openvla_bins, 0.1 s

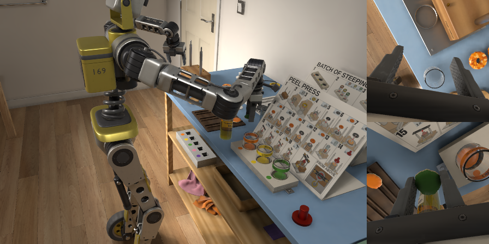R 270 -23 1266, 0 87 49, 5 49 -87, 36. L -34 -326 1683, 12 60 79, 95 15 -26, 72. Base. Camera 716, 0 -87 -49

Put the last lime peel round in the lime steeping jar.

132 137 111 128 133 131 82 128 128 128 128 128 128 167 128 128 128
